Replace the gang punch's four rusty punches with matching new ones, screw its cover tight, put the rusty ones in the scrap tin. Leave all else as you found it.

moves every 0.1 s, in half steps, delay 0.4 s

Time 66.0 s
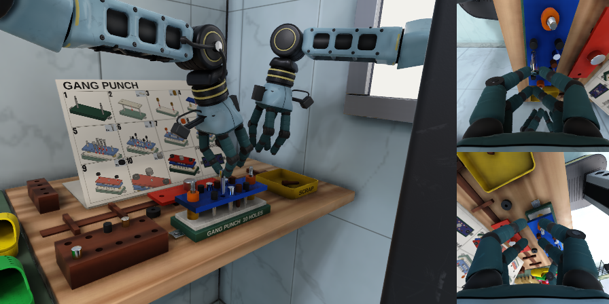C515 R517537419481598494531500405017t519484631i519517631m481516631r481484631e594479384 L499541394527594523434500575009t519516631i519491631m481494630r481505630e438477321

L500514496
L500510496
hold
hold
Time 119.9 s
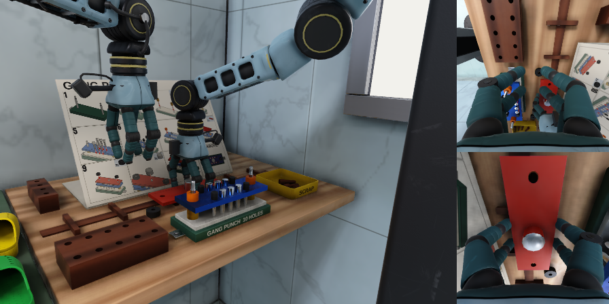C515 R476566426500600500565500424061t519462630i519540631m481540631r481462631e538478393 L455534387500600500434500575023t519519631i519481631m481480631r481519631e419461322

R524382470
R545406442e571520491
R564438416
R577466397
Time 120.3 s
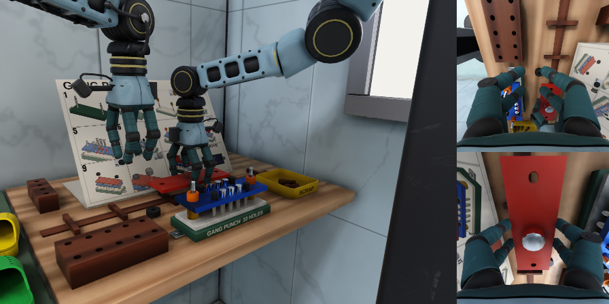C515 R476555426500600500565500424061t519462630i519540631m481540631r481462631e545479396 L455534387500600500434500575023t519519631i519481631m481480631r481519631e419461322

R581486393
R579498394499498498500
R564510412
R544520440
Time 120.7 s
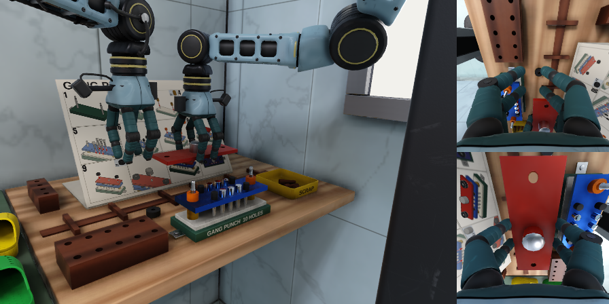C515 R481541419499600501565501424061t519462630i519540631m481540631r481462631e555482394 L455534387500600500434500575023t519519631i519481631m481480631r481519631e419461322

R522524466
hold
hold
hold
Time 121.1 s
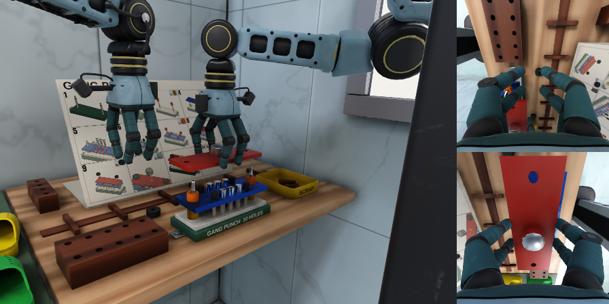C515 R495540401499600501566501425061t519462630i519540631m481540631r481462631e571485388 L455534387500600500434500575023t519519631i519481631m481480631r481519631e419461322

R502498496
hold
hold
R499500498e496504493
